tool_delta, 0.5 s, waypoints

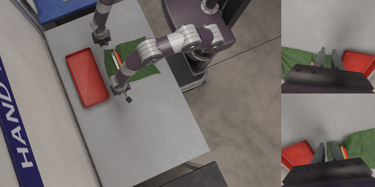R -231 1398 613, -1 100 0, 98 1 21, 25. L -119 1394 323, 1 100 0, -92 1 -38, 24. Base. Camera 1462, -1 98 22, 100 1 0

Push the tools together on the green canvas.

R463498512500499514500 L424521517500500500500 B500500500
